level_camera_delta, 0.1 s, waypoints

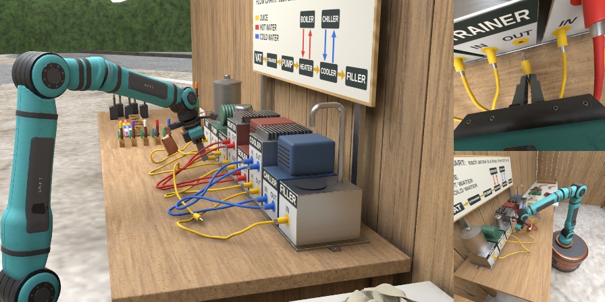R -88 476 1818, 32 95 8, 24 0 -97, 8. Base. Camera 536, 0 24 97, 100 1 0

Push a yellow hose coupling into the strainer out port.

R505502501500500500493 B500500500
